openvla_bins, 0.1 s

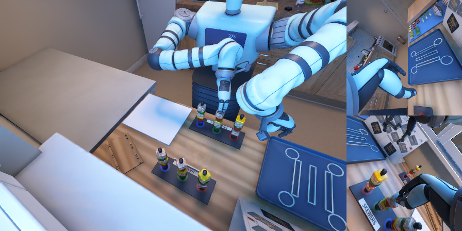R 190 -28 619, 8 63 77, -26 76 -60, 7, tips 13 30 104, 17 49 105, 4 49 105. L 301 61 484, 8 60 80, -100 8 3, 27, tips 13 -12 105, 13 -67 105, 5 -37 62. Base. Camera 634, -8 -63 -77

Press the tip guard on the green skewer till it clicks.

128 128 128 128 128 128 0 129 129 128 128 128 128 128 128 128 128 128 128 128 128 128 87 128 128 128 128 128 128 128 128 128 128 128 128
